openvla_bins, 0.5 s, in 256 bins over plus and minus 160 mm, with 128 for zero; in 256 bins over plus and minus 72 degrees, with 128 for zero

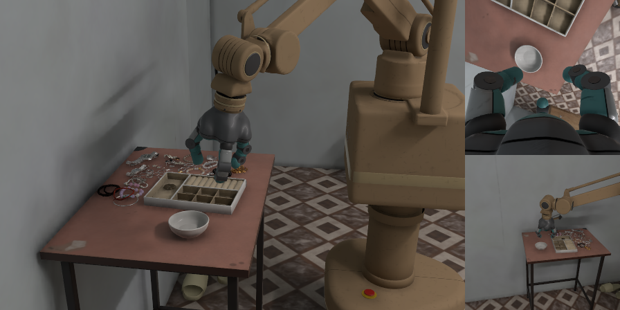R -28 16 1027, -17 89 43, 91 31 -27, 67, tips 0 -43 120, 39 22 120, -38 22 120. Camera 1290, -1 -93 -37

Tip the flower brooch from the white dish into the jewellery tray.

130 126 128 128 128 128 136 128 128 128 127 128 128 129 128 128
